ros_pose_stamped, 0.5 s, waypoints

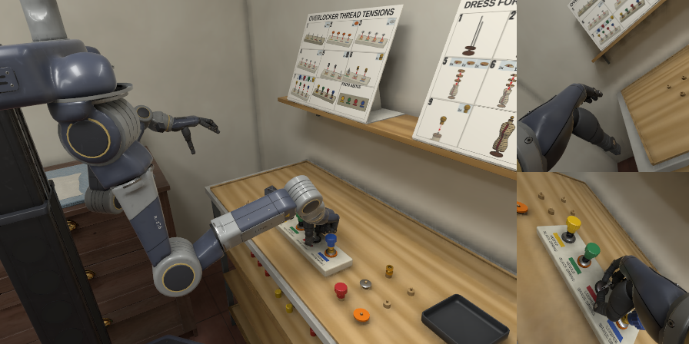R 522 -178 34, -2 8 -100, 87 50 3, 9, tips 17 29 107, 19 63 109, 7 43 66, -10 41 58, -21 41 53. L 399 351 201, 50 0 -87, -87 0 -50, 96, tips 15 12 123, 21 -106 124, 4 -106 125, -13 -107 122, -28 -104 102. Base. Camera 93 -819 589, 36 84 -41, 90 -43 -8
right_pose: {position: {x: 0.5218, y: -0.1776, z: 0.0342}, orientation: {x: -0.500, y: -0.865, z: -0.031, w: 0.028}}
right_gripper: {position: 0.0094}
right_thumb: {thumb_x: 0.0174, thumb_y: 0.0288, thumb_z: 0.1069}
right_index: {index_x: 0.0185, index_y: 0.0631, index_z: 0.1088}
right_middle: {middle_x: 0.0067, middle_y: 0.0433, middle_z: 0.0657}
right_ring: {ring_x: -0.0095, ring_y: 0.0410, ring_z: 0.0582}
right_little: {little_x: -0.0211, little_y: 0.0406, little_z: 0.0531}
left_pose: {position: {x: 0.3987, y: 0.3509, z: 0.2013}, orientation: {x: -0.682, y: 0.684, z: -0.184, w: 0.181}}
left_gripper: {position: 0.0960}
left_thumb: {thumb_x: 0.0150, thumb_y: 0.0120, thumb_z: 0.1231}
left_index: {index_x: 0.0211, index_y: -0.1057, index_z: 0.1242}
left_middle: {middle_x: 0.0040, middle_y: -0.1062, middle_z: 0.1253}
left_ring: {ring_x: -0.0125, ring_y: -0.1069, ring_z: 0.1216}
left_little: {little_x: -0.0282, little_y: -0.1044, little_z: 0.1022}
base: {forward: 0.0000, left: 0.0000, turn_left: 0.000}

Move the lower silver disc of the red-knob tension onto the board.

right_pose: {position: {x: 0.5221, y: -0.1769, z: 0.0620}, orientation: {x: -0.500, y: -0.865, z: -0.030, w: 0.027}}
right_gripper: {position: 0.0000}
right_thumb: {thumb_x: 0.0184, thumb_y: 0.0373, thumb_z: 0.1026}
right_index: {index_x: 0.0200, index_y: 0.0521, index_z: 0.1035}
right_middle: {middle_x: 0.0067, middle_y: 0.0443, middle_z: 0.0630}
right_ring: {ring_x: -0.0105, ring_y: 0.0421, ring_z: 0.0558}
right_little: {little_x: -0.0212, little_y: 0.0416, little_z: 0.0507}
left_pose: {position: {x: 0.3991, y: 0.3507, z: 0.2007}, orientation: {x: -0.682, y: 0.684, z: -0.184, w: 0.181}}
base: {forward: -0.0004, left: 0.0000, turn_left: 0.000}
